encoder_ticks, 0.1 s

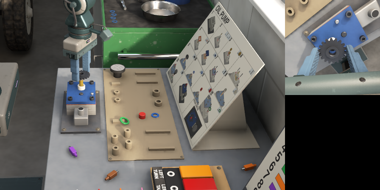R joints 25 4 2 118 0 58 8, 410 -148 107, 0 0 -100, -50 -86 0, 50. Torso joints 421. Base. Camera 431 -1311 766, 12 84 -53, 99 -11 5
2332,2092,2073,3392,2046,2710,2134,50,421,0,0,2048

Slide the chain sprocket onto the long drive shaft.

2332,2095,2073,3395,2045,2704,2135,40,421,0,0,2048
